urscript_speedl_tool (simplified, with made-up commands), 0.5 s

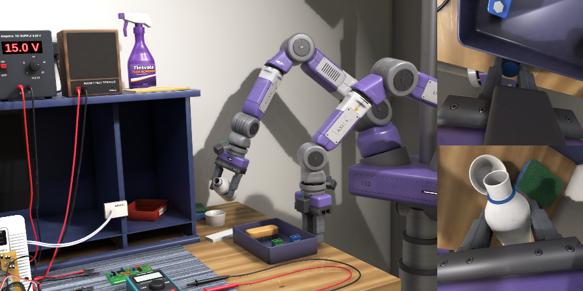R -6 399 1598, -37 93 -2, -79 -31 52, 56. L 238 472 1323, 0 100 0, -55 0 84, 26. Camera 494, -1 16 99, 100 4 0

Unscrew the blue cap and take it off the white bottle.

right: speedl(in_tool([-0.001, 0.002, 0.002, 0.00, -0.01, 0.01]), a=5)
right: rq_move(125)
left: speedl(in_tool([0.002, 0.000, 0.012, 0.00, 0.00, 0.00]), a=5)
left: rq_move(140)
